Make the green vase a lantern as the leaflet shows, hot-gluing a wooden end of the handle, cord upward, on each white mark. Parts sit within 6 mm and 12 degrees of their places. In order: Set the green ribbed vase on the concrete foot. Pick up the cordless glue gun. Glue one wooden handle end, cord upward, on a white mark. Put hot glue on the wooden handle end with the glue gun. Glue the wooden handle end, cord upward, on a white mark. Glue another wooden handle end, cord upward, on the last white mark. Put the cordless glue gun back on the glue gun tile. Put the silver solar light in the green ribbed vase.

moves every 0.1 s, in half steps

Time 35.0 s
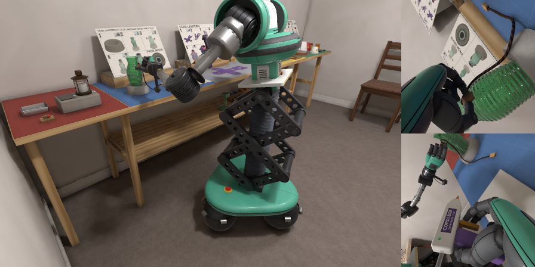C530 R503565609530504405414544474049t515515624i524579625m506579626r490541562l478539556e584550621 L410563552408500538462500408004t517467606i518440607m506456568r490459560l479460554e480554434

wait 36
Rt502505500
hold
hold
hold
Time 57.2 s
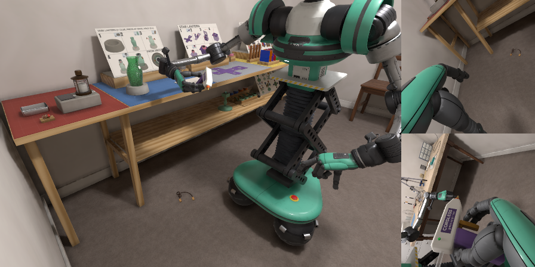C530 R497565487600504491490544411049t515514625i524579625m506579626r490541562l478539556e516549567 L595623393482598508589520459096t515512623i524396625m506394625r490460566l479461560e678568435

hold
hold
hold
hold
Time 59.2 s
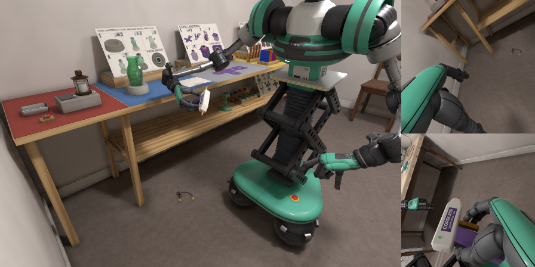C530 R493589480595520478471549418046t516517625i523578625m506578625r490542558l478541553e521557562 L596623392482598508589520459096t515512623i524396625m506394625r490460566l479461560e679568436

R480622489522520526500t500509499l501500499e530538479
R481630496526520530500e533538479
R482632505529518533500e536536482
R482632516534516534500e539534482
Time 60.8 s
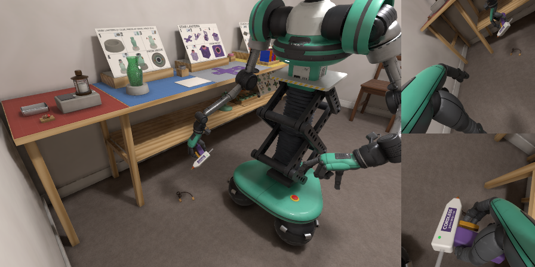C530 R495680515536591522416542465046t515517625i523578625m506578625r490542558l479541552e559580547 L596623392482598508589520459096t515512623i524396625m506394625r490460566l479461560e679568436

R538544553516484518500e555508500
R537534543512486517500t499509499i500496500e548504501
R529524533509488514500e540502502
R520514522506490508500e526500502
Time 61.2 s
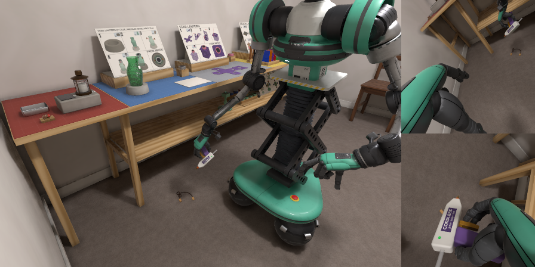C530 R501687524524592532415536461046t515517625i524578626m506578625r490542558l479541552e568581548 L596623392482598508589520459096t515512623i524396625m506394625r490460566l479461560e679568436

R513508512
hold
hold
hold
R500502500 L500502500
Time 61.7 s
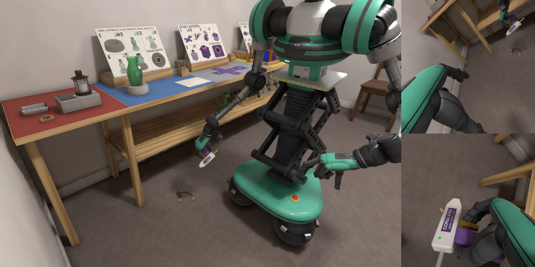C530 R502687525523592533416536460046t515517625i524578626m506578625r490542558l479541552e570581548 L596623392482598508589520459096t515512623i524396625m506394625r490460566l479461560e679568436

R501512501e500512500 L501512501e503508497
R501524501e500526503 L501526501e505518494
R503536503501500499500e502540504 L501540501501500499500e507532493
R501544501e500546503 L500546500e504538493
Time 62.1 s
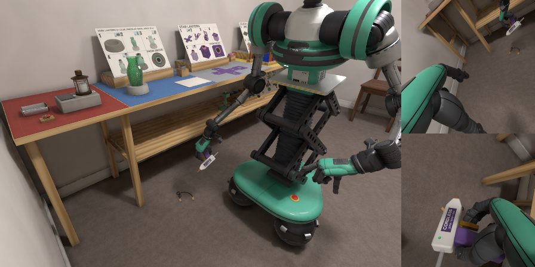C530 R503694525524591534416537460046t515517625i524578626m506578625r490542558l479541552e570586548 L596630393483598509589519459096t515512623i524396625m506394625r490460566l479461560e680571435

R501556501e496550499 L500556500e503542494
R500554500e497550500 L500554500500500500500e501542496
R500546500e500548503 L501548501e501542496
R501540501500500500500e503548506 L500542500e503540497
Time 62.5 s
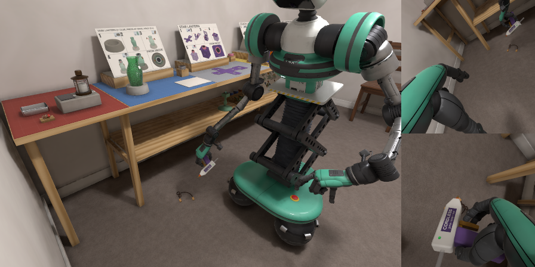C530 R503705525524591534416537460046t515517625i524578626m506578625r490542558l479541552e569596548 L596641393483598509589519459096t515512623i524396625m506394625r490460566l479461560e680580434

R501538501e504548504 L500540500e503540497
R500540500e504548504 L501542501e503542497
R500542500e503548503 L501544501e503542497
R501542501e503548506 L500540500e503542497
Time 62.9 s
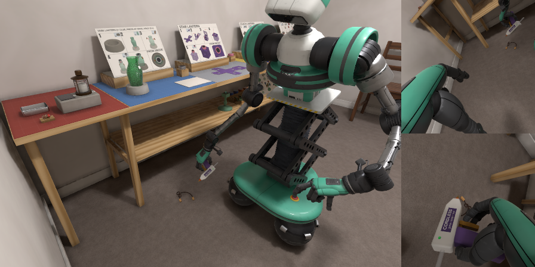C530 R503714526524591534416537460046t515517625i524578626m506578625r490542558l479541552e570606549 L596650393483598509589519459096t515512623i524396625m506394625r490460566l479461560e681589433

R500540500e503548506 L500540500e501542496
R500540500e503548506 L500542500e500542497
R500540500e503548503 L500542500e500542497
R500542500e503548503 L500540500e500542497
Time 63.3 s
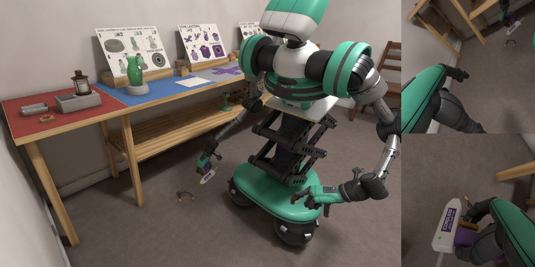C530 R503722526524591534416537460046t515517625i524578626m506578625r490542558l479541552e571616550 L596659393483598509589519459096t515512623i524396625m506394625r490460566l479461560e681597433

R499542499e502548504 L500540500e500542497
R499540499e502548504 L500540500e500542497
R497536497e503548506 L499538499e500542497
R497532497e504546507 L499534499e500542500
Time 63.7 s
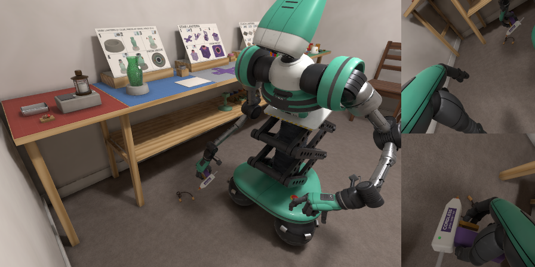C530 R503731525524591534416537460046t515517625i524578626m506578625r490542558l479541552e571626550 L596667393483598509589519459096t515512623i524396625m506394625r490460566l479461560e682606433

R496526496499500501500e507544510 L497526500e501538501
R494514495e504530507 L499514499499500501500e501526501
R496502496499500501500e502512504 L499502499
Re499498501
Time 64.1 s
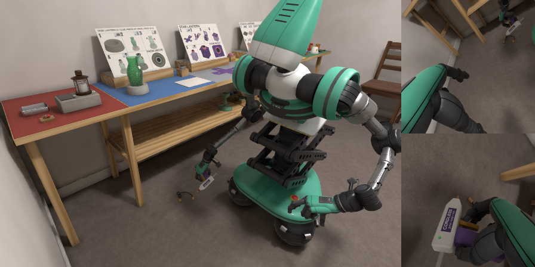C530 R502733524523592533416535460046t515517625i524578626m506578625r490542558l479541552e572632552 L596669392482598508589519459096t515512623i524396625m506394625r490460566l479461560e682611433

R501500501
hold
hold
R501506501t501508499 L483516501499504504500
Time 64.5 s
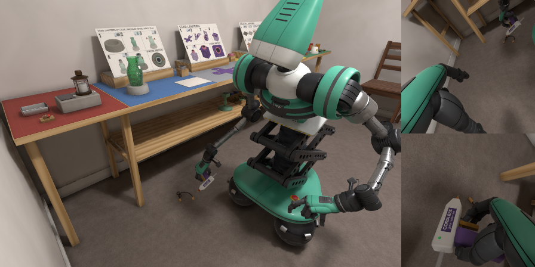C530 R502733524523592533416536460046t515517625i524578626m506578625r490542558l479541552e572632552 L596669392482598508589520459096t515512623i524396625m506394625r490460566l479461560e682611433

R503512503t501507499m500496499l500500501e490500507 L460532501496510510500
R506518503t500506499i500497499r500500501e485500510 L439548500493514513500
R506520505t500505499m500497499l500499502e485500510 L428556498492516514500
R507524504r500499502e485500508 L421560500492518517500
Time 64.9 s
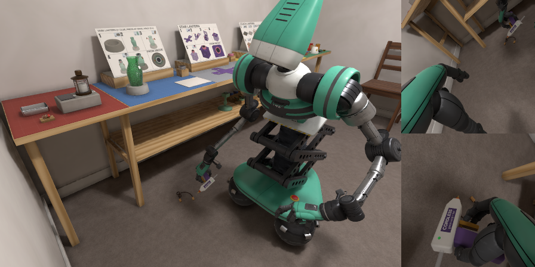C530 R503737525523592533416536460048t515516625i524578625m506578625r490542558l478541553e569632553 L582679392474596506582526449096t515512623i524396625m506394625r490460566l479461560e675618428

R507526507t500505499i500497500r500499502l500499502e483500506 L419562501492518520500
R509530505497502500500e479500505 L419562504491518519500
R507532507i500497500m500497500r500500502e476500508 L422566507491520519500
R507532507l501500501e473502508 L427568514489520520500
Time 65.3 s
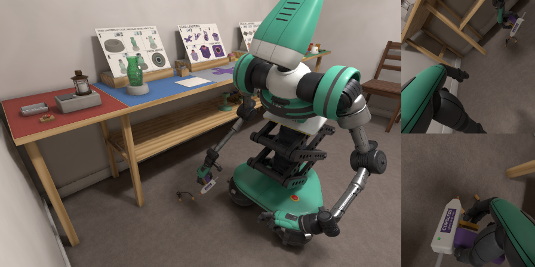C530 R504744526523592532415535460049t515515624i524579625m506579625r490541561l478540555e565632554 L565693393462592506570533436096t515512623i524396625m506394625r490460566l479461560e660627423

R507530507e480504501 L431572521491520522500
R507526504 L437574526489522523500
R507522504 L442576533488522522500
R506520503 L446574537489522520500
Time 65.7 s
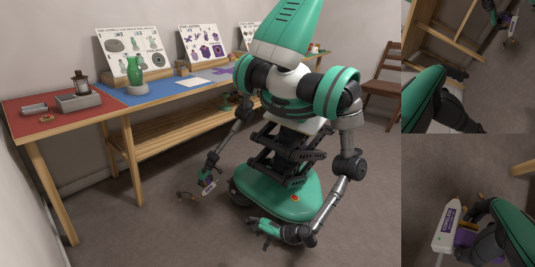C530 R506749527523592532415535460049t515515624i524579625m506579626r490541562l479540555e562633553 L551708400448585506553538424096t515512623i524396625m506394625r490460566l479461560e643634422

R507518504l500500501 L450570535491520519500
R504514501 L461558527491516516500
R501510501 L472542521493512513500
R501504501 L486522512
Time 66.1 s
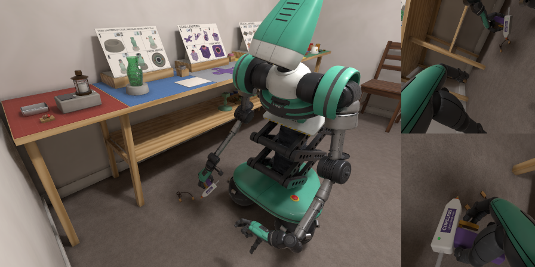C530 R506752527523592532415535460049t515515624i524579625m506579626r490541562l479540556e561634552 L543719405440579508540539417096t515512623i524396625m506394625r490460566l479461560e628636421

L496508504499502501500
hold
hold
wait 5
B500496500
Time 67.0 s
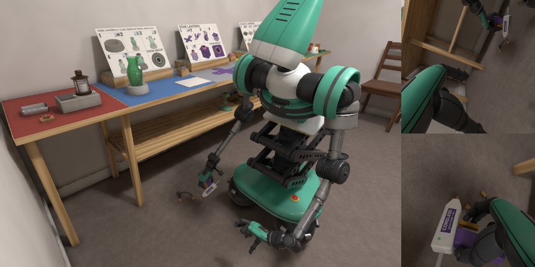C530 R507752528523592532415535460049t515515624i524579625m506579626r490541562l479540556e561634552 L543719405440580508540539417096t515512623i524396625m506394625r490460566l479461560e626636421

B501486500
L500498500 B502472501
R499502501499500499500 B503458501
B504447500
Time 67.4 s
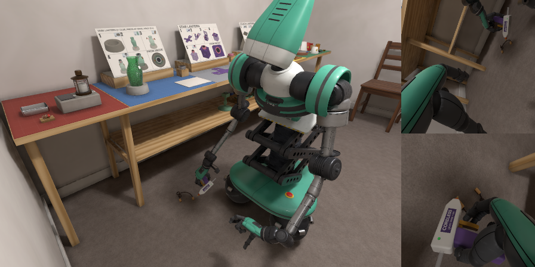C530 R499752535523592532415535460049t515515624i524579625m506579626r490541562l479540556e554634559 L536719413440579508540539417096t515512623i524396625m506394625r490460566l479461560e619636428

B505441500
B505439501
B504442501
B503450500
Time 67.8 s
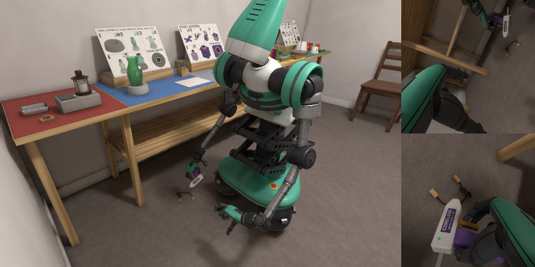C530 R482752552523592532416535460049t515515624i524579625m506579626r490541562l479540556e536634577 L519719430440580508540539417096t515512623i524396625m506394625r490460566l479461560e602636446

B503461500
B502475500
hold
hold
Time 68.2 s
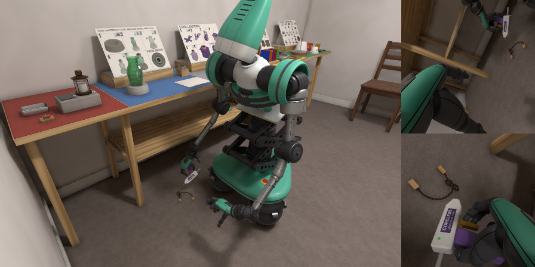C530 R474753561524592531416536459049t515515624i524579625m506579626r490541562l479540556e529634585 L511719439440580508540538417096t515512623i524396625m506394625r490460566l479461560e594636454

hold
hold
R500500500
hold
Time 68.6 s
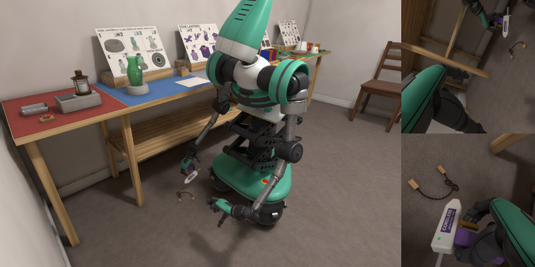C530 R474752561523592532416535460049t515515624i524579625m506579626r490541562l479540556e529634585 L512719438440580508540539417096t515512623i524396625m506394625r490460566l479461560e594636454

hold
R493512499500498500500
R487526496500496500500
R484532496500494500500
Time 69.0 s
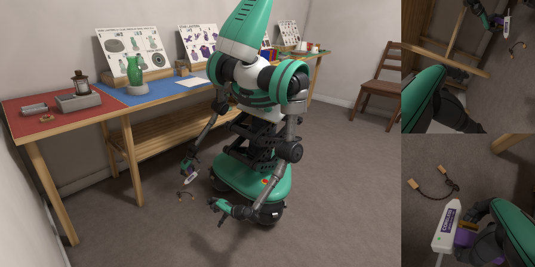C530 R473755560523592532416535458049t515515624i524579625m506579626r490541562l479540556e526635583 L512719438440580508540539417096t515512623i524396625m506394625r490460566l479461560e594636454

R484532496499494499500
R484530496
R484528496500496500500
R490522496
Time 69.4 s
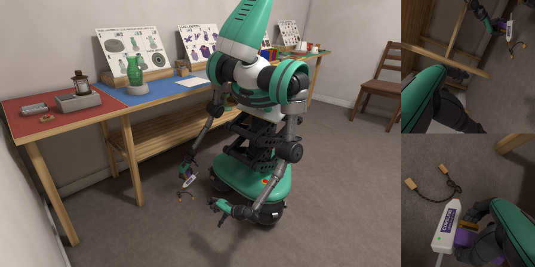C530 R470762559523592532418536456049t515515624i524579625m506579626r490541562l479540556e518637576 L512719438440580508540539417096t515512623i524396625m506394625r490460566l479461560e595636454

R491514497500498500500
R494510500500498500500
R494510500
R496506499
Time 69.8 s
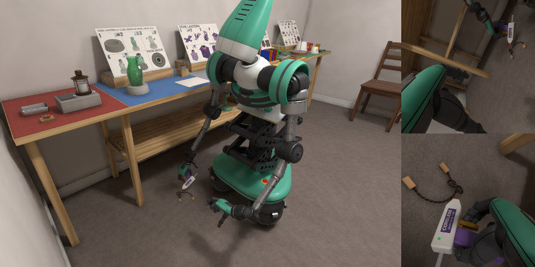C530 R469765559522592533419536454049t515515624i524579625m506579626r490541562l479540556e513637572 L512719438440580508540539417096t515512623i524396625m506394625r490460566l479461560e595636454

R499502499
hold
hold
R499502499
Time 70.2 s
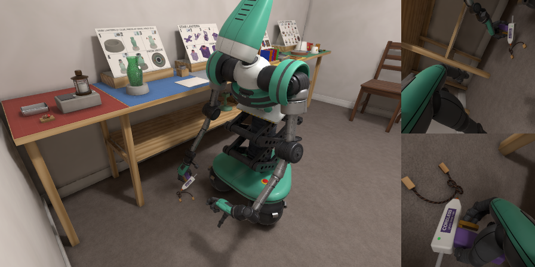C530 R469765559522592533419536454049t515515624i524579625m506579626r490541562l479540556e512637571 L512719438440580508540539417096t515512623i524396625m506394625r490460566l479461560e595636454

R497506497499498499500
R496506496
R493504496
R491502495501500499500
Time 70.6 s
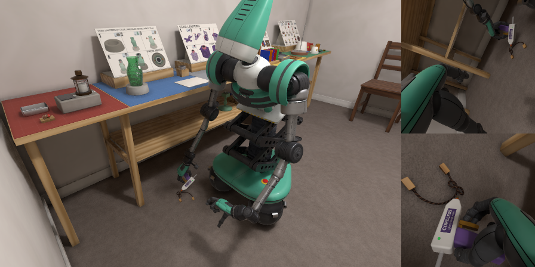C530 R468767559522592533419536453049t515515624i524579625m506579626r490541562l479540556e509637568 L512719438440580508540539417096t515512623i524396625m506394625r490460566l479461560e595636454

R491500492
R491500492
R493500493
R491498492
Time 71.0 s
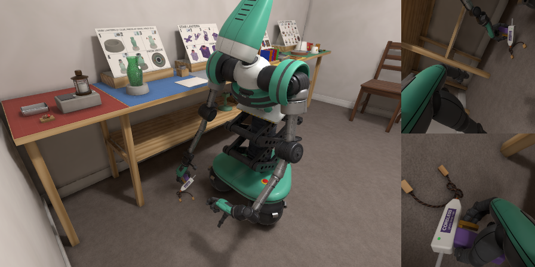C530 R466767557523592533419537454049t515515624i524579625m506579626r490541562l479540556e505637565 L512719438440580508540539417096t515512623i524396625m506394625r490460566l479461560e595636454

R493498493
hold
R497500497
hold
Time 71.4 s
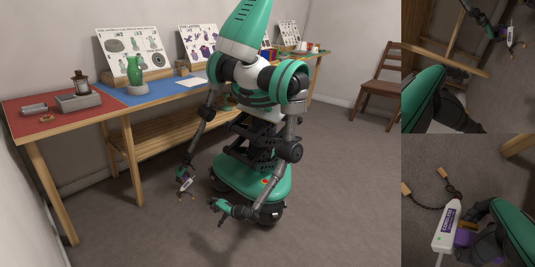C530 R465767556523592533420537454049t515515624i524579625m506579626r490541562l479540556e504636563 L512719438440580508540539417096t515512623i524396625m506394625r490460566l479461560e595636454

hold
hold
hold
R499498499499500504500
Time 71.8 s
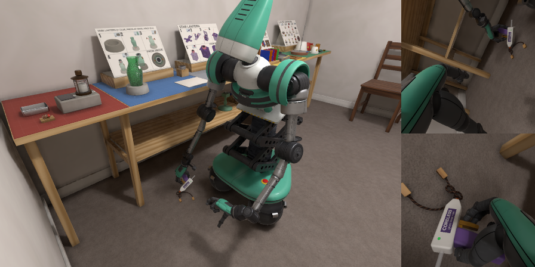C530 R465767556523592533419537454049t515515624i524579625m506579626r490541562l479540556e504636563 L512719438440580508540539417096t515512623i524396625m506394625r490460566l479461560e595636454

R494496497499500507500
R494496495497500506500
R493496493496502507500
R494498495496500507500
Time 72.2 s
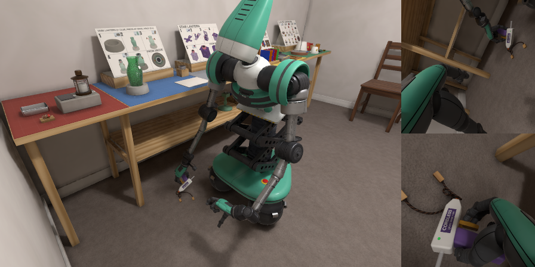C530 R463767555518593531417531453049t515515624i524579625m506579626r490541562l479540556e506637564 L512719438440580508540539417096t515512623i524396625m506394625r490460566l479461560e595636454

R494498495496500504500t501505500i499497500m501497499r500499501
R496498496497500503500
hold
hold
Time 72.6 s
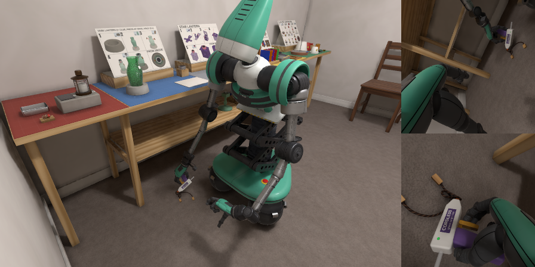C530 R463766554516594530417529453049t516514625i524579626m507579625r490540562l479540556e506637563 L512719438440580508540539417096t515512623i524396625m506394625r490460566l479461560e595636454

hold
R494496495497500503500
R488494489495500506500
R485494486493500507500
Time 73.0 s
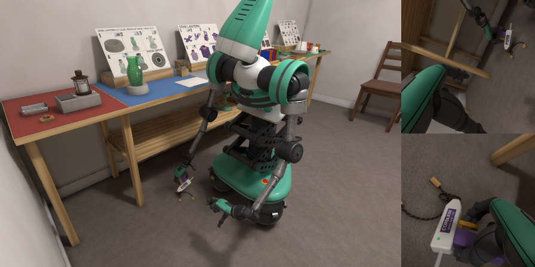C530 R461766553514595528416526452049t516514625i524579626m507579625r490540563l479540556e507637564 L512719438440580508540539417096t515512623i524396625m506394625r490460566l479461560e595636454

R484494485493500507500
R485494483495500509500
R485492486495500509500
R487492488495500509500
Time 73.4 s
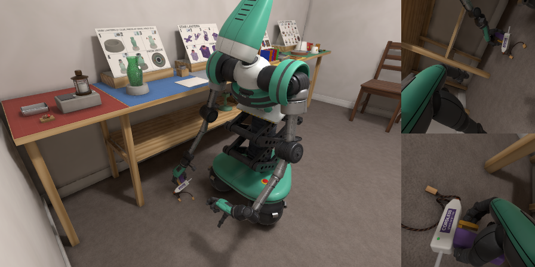C530 R458765550508597524415519451050t516514625i524579626m507579625r490540563l479540556e507637562 L512719438440580508540539417096t515512623i524396625m506394625r490460566l479461560e595636454

R488492489493500507500
R488492486493500507500
R487490488495500509500
R487490488495500509500
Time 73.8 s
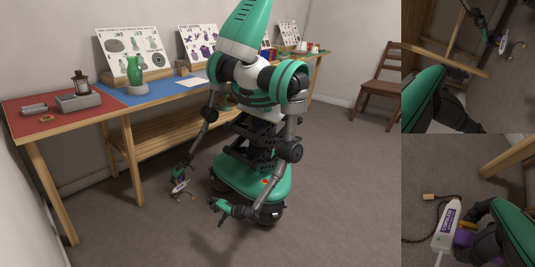C530 R455763547503598520414512451050t516514625i524579626m507579625r490540563l479540556e509637562 L512719438440580508540539417096t515512623i524396625m506394625r490460566l479461560e595636454

R490492490495500509500
R493494493
hold
hold
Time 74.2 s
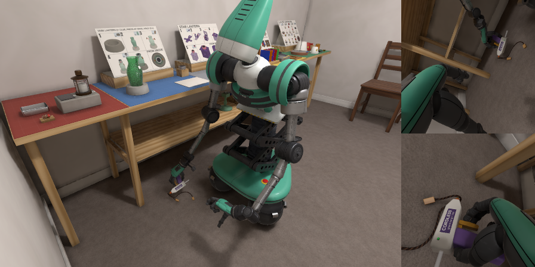C530 R454762546500598518414509451050t516514625i524579626m507579625r490540563l479540556e510638561 L512719438440580508540539417096t515512623i524396625m506394625r490460566l479461560e595636454

hold
hold
hold
R497496492494500503500
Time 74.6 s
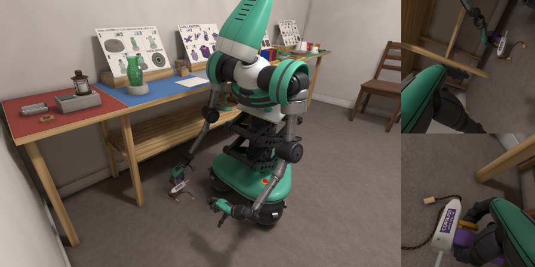C530 R454762546500598518414509450050t516514625i524579626m507579625r490540563l479540556e510638561 L512719438440580508540539417096t515512623i524396625m506394625r490460566l479461560e595636454

R491494483492502506500
R489492479492504509500
R491492478490504510500t499506500i500497500m499497500
R492492479492504509500
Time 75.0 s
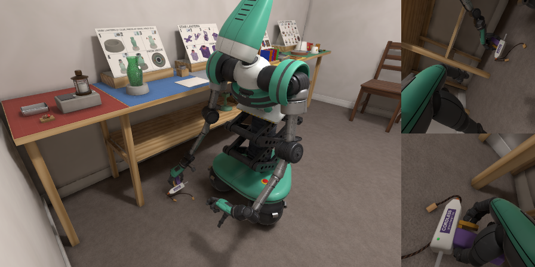C530 R451761542494599511412500452050t516514625i524579626m506579626r490540563l479540556e510638559 L512719438440580508540539417096t515512623i524396625m506394625r490460566l479461560e595636454

R491492480492504506500
R494494486493502504500
R497498494497500503500
hold
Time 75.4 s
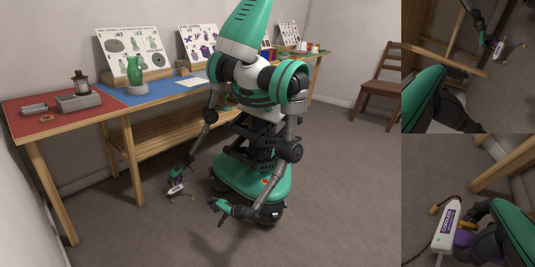C530 R450760539491599508412496453050t515514625i524579626m506579626r490540563l479540556e509638558 L512719438440580508540539417096t515512623i524396625m506394625r490460566l479461560e595636454

hold
hold
hold
hold
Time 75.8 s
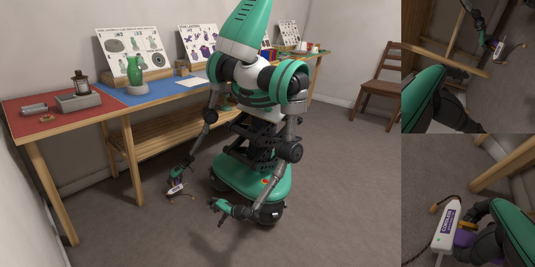C530 R450760539491599508412496453050t515514625i524579626m506579626r490540563l479540556e509637557 L512719438440580508540539417096t515512623i524396625m506394625r490460566l479461560e595636454

hold
hold
hold
hold
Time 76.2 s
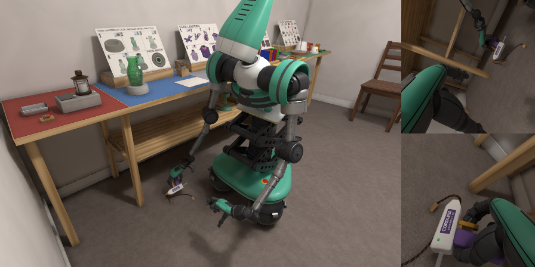C530 R450760539491599508412496453050t515514625i524579626m506579626r490540563l479540556e509637557 L512719438440580508540539417096t515512623i524396625m506394625r490460566l479461560e595636454

hold
hold
hold
R497492494496502504500
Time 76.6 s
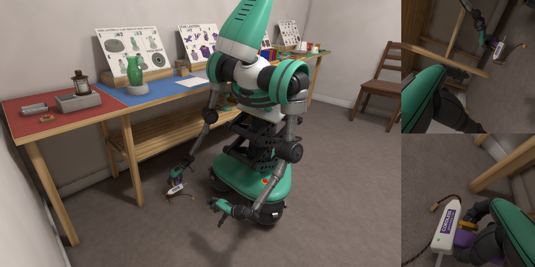C530 R450760539491599508412496453050t515514625i524579626m506579626r490540563l479540556e509637557 L512719438440580508540539417096t515512623i524396625m506394625r490460566l479461560e595636454

R493488487495504509500
R490486485492504512500
R485484483492504512500
R488484483492506512500
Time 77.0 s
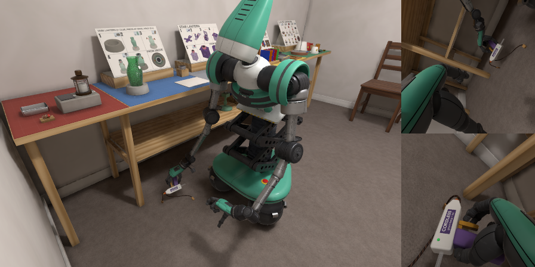C530 R447757536484599503411487457050t515514625i524579626m506579626r490540563l479540556e511638557 L512719438440580508540539417096t515512623i524396625m506394625r490460566l479461560e595636454

R488484483493506513500
R488484486492504514500
R487482488492502514500
R488480489492502512500
